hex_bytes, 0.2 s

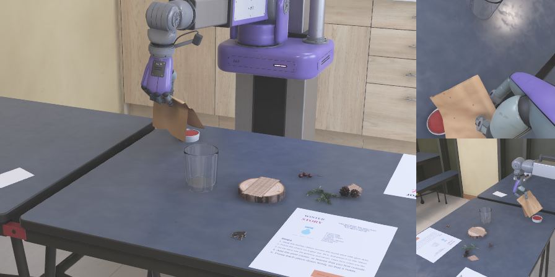R -99 516 1731, 11 75 65, -24 65 -72, 0, tips 16 41 120, 21 56 121, 2 47 123, -12 48 119, -28 50 106. Camera 651, 0 34 94, 100 0 0

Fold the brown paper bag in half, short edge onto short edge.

8017F38118347ED7E9FFF800800800800800800800800800800800800800800800
